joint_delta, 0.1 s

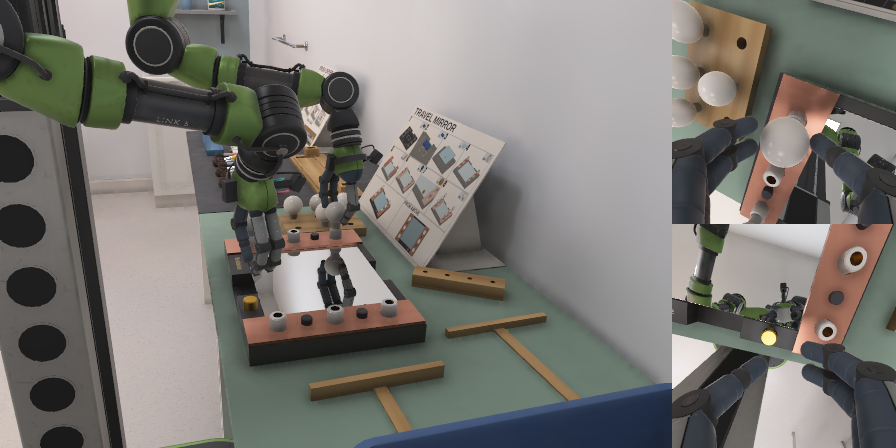R joints -13 -35 112 40 -84 76, 195 -123 132, 0 0 -100, 34 -94 0, 31, tips 0 -24 145, 12 23 146, -12 23 146. L joints -13 -6 88 23 -72 110, 404 140 103, -6 27 -96, 21 -94 -27, 47, tips 0 33 145, 12 -32 147, -12 -31 147. Torso joints 837. Base. Camera 90 -908 505, 27 89 -37, 96 -28 3

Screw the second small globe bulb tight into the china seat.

R500500500500500500499t500500500i500501500m500500500 L497496503464568674501t500500500i500499500m500500500 B500500500
